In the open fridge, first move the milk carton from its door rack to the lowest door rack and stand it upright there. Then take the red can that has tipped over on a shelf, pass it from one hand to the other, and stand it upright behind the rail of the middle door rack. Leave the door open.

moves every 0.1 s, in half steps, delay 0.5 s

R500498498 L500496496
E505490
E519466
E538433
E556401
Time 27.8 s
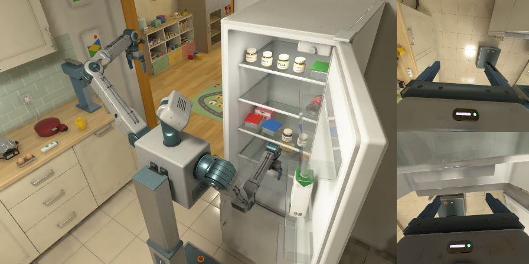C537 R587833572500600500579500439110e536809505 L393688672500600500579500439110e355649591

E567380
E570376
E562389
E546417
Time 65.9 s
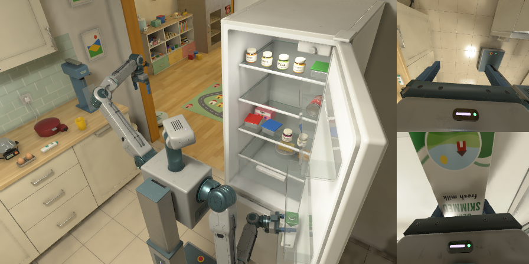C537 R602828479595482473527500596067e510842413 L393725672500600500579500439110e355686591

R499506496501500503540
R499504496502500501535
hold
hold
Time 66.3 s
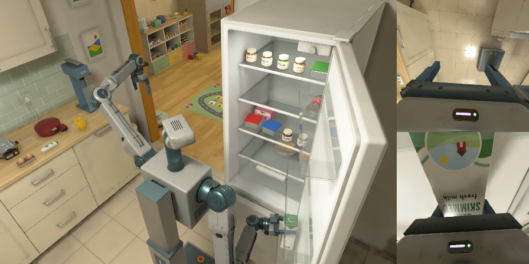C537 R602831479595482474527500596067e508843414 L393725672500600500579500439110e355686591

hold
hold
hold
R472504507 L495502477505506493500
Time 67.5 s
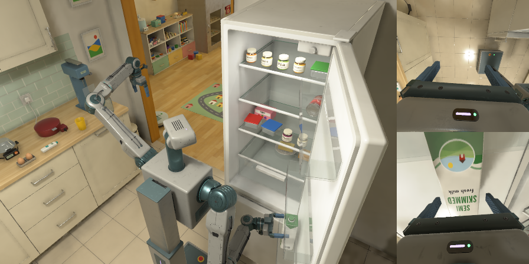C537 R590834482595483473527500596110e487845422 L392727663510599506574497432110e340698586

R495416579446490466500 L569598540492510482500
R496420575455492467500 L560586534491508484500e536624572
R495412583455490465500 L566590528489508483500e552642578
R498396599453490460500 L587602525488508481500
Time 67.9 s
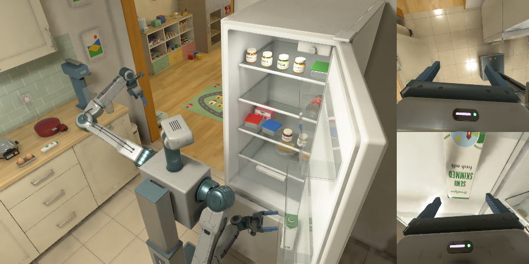C537 R580826489592465483526524594110e475844426 L394736655521596515562499421110e327721588

R500384619448490456500 L611614523487510478500
R500378630446492451500 L625620520487510478500
R497376631444494448500 L633616510485510477500
R494376628444498448500 L637610498485510477500
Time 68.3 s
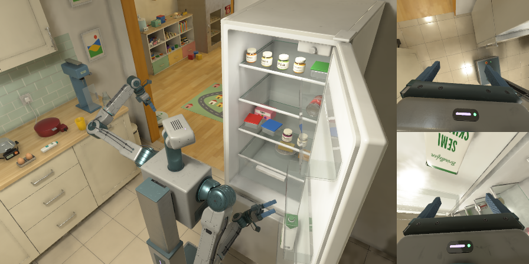C537 R579813502583445502529547584110e478846428 L405752662532594510556490418110e330745602

R494374623443504445500 L643602486485508477500
R494374621440510442500 L647594476485508477500
R501372620438520442500 L645554469489510477500
R509372616436528441500 L639498463496514475500
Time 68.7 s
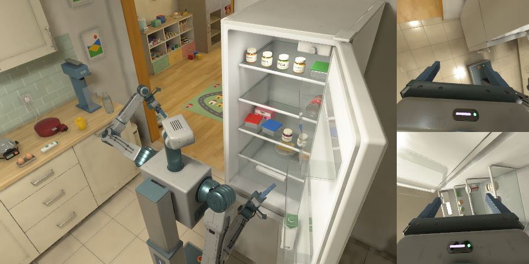C537 R578792525564428527541562567110e493852438 L425774666545589499548475416110e347777617

R509392593446526449500 L608456465504514478500
R508424560460520464500 L570448472506510483500
R509452529475516480500 L535456481506506489500
R508464513485512488500e539492527 L516462486506504494500e526498511
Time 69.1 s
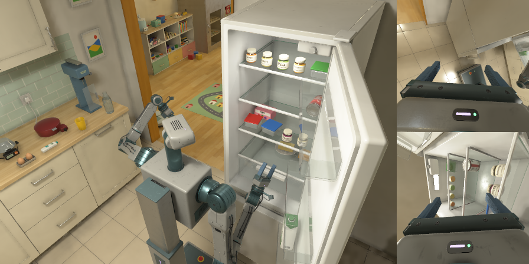C537 R577774543545424547561565546110e507856447 L446789664554583490541463417110e361795620

R507470509488510491500 L510464489506504494500
R509476510488510491500 L513470492504504495500
R513476511488510493500 L517468493504504495500
R511476510488510491500 L518468492504502495500
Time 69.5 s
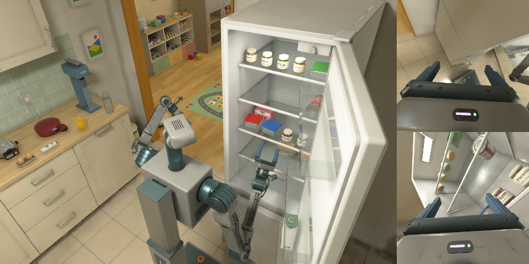C537 R579758558533430563581555519110e527856463 L463785660563577486531460414110e380806624

R507474509488510491500 L512468490504502495500
R505474508488510491500 L510466489504502495500
R507474509488510491500 L512466490506504494500
R524456517479520488500 L525436484510506489500
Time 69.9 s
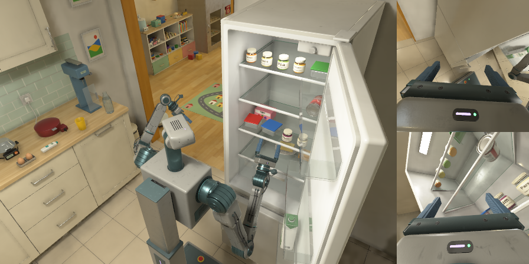C537 R580754561534432566585551509110e532854467 L465779659565575487528461412110e383805625

R544430524466534483500 L541394474517508483500
R561406524457546484500 L553354466523510477500
R572400518453550489500 L557336459527510473500
R576402506452550498500 L554330456527510472500
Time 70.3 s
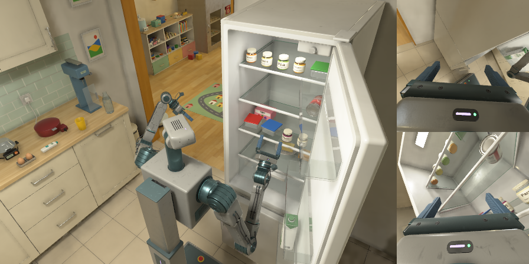C537 R582750563534436569588547500110e538853472 L468774657567573488525463411110e388804628

R578406496453548506500 L549328452526508469500
R576412489453546513500 L544326448526506469500
R576420485452542521500 L541326445524504468500
R574432484450536527500 L540326442524504468500
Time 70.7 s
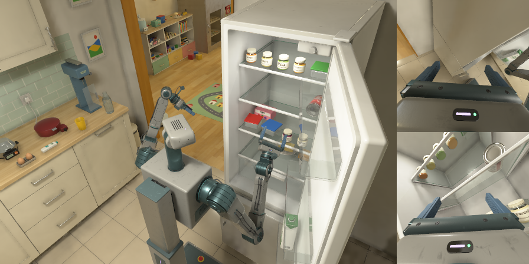C537 R589739567543446572589538475110e548848482 L474758654573568492518469406110e395800631

R569444485451530531500 L538328441522502470500
R560460486452522534500 L535328438520500469500
R552472487455516535500 L530328434519500471500
R542484490462510535500 L527328431517498470500
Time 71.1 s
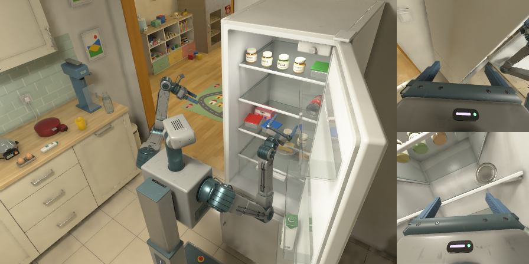C537 R602724568564467570577528443110e564832504 L482729647583555498510482402110e412787638

R535490491467506533500 L526330429515496471500
R524494494476504525500 L523330425513494471500
R514496497 L521332425511494470500
L517332423509494469500
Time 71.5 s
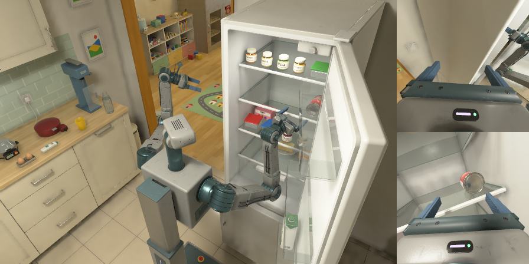C537 R614716566578497563562521424110e576809521 L489701638592540503506493400110e429770640

L516334421506492470500
L512334419505490470500
L511336417505488470500
L509342416502488471500
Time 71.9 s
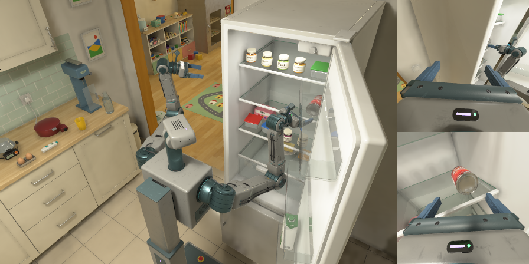C537 R619714566578522558556517419110e582792527 L493673627597525508508500400110e444750638

L508348418502486471500
L506362424499486472500
L502374430501486475500
L499392438500488477500
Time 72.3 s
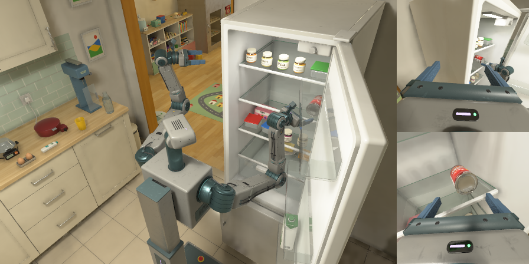C537 R620714566578524558555517418110e582790527 L496646614599508513513502401110e456730630

R496498499 L498406446499488478500
L496432463
L497460480499494491500
hold
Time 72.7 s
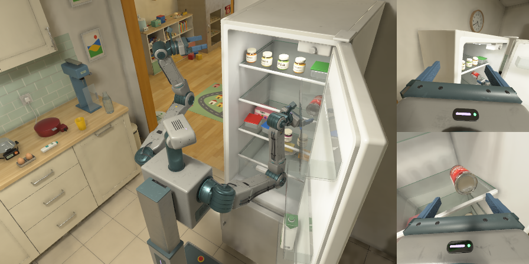C537 R620714566578524558555517418110e582790527 L498622601598492520520500402110e464711617

hold
hold
hold
hold
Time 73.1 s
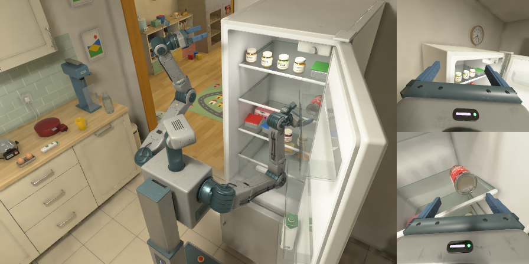C537 R620715565578524558555517418110e582790527 L499607593595483526526498403110e467700607

hold
R494496498 L495498496
L493496495
R494496500
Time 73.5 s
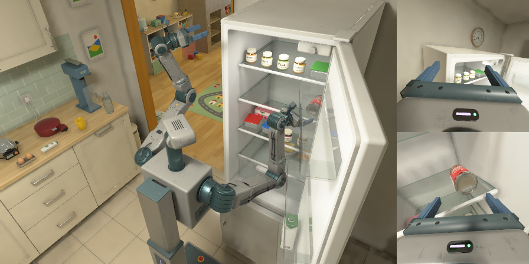C537 R620715566578524558555517418110e582790527 L499606593595482527527497404110e467698605

hold
hold
hold
hold
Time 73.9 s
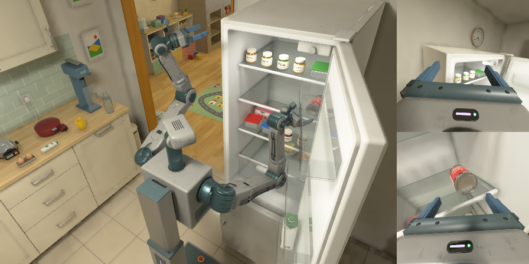C537 R620715565578524558555517418110e582790528 L499606592595481527527497404110e467698605

R498496499 L496500499
L496502499
Re501502504 L496504499e501512503
R496496499 L496508499e499516502
L496512499e499518502
Re501502509 L496514499e501522503
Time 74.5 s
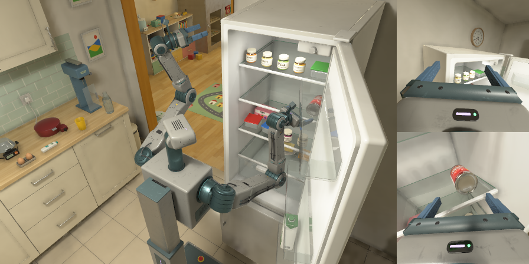C537 R619714566578524558555517418110e582790528 L498606592595481527527497404110e467698605

Re501502509 L496518499e501524503
Re503502510 L496522499e501530503
Re502502511 L496526499e501532503
Re502502511 L496530499e501536503
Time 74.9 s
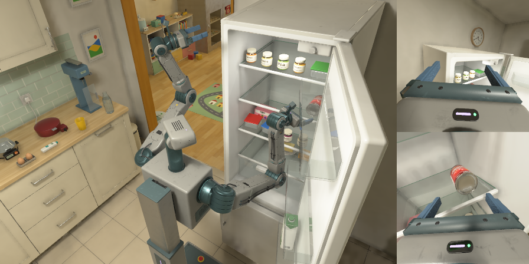C537 R619714566578524558555517418110e582790528 L498607592595481527527497404110e467699605

Re502502513 L497532497e501538503
Re502502513 L497536497e501542503
Re501500515 L497538497e501546503
Re501502515 L496540499e499548502
